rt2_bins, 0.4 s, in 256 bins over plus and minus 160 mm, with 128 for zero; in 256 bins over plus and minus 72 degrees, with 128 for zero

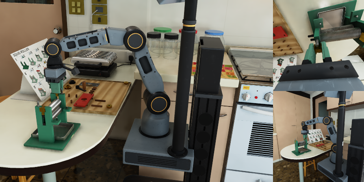R 486 149 957, 0 0 -100, -1 100 0, 21. Base. Camera -53 1248 1436, 15 -91 -38, -98 -18 2

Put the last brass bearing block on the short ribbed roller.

0 128 128 120 128 128 128 255 128 128 128
